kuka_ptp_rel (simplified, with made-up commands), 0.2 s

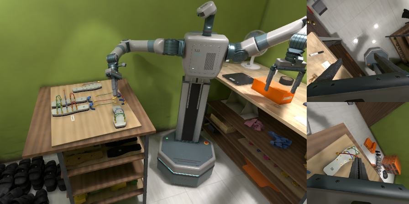R joints 107 123 -110 123 96 -48 -76, 384 -576 188, 65 23 -72, 74 -38 55, 2. L joints -21 128 28 117 122 -76 39, 472 381 370, 0 0 -100, 0 -100 0, 128. Torso joints 735. Base. Camera 1527 -204 833, -86 -8 -51, -12 99 4

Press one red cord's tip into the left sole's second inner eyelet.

R: PTP_REL {A1 -0.02, A2 -3.63, A3 -2.12, A4 -5.42, A5 6.27, A6 -3.22, A7 -0.87}
R: GRIP(0.0)
L: PTP_REL {A1 0.05, A2 -0.01, A3 0.01, A4 -0.02, A5 0.03, A6 -0.05, A7 -0.03}
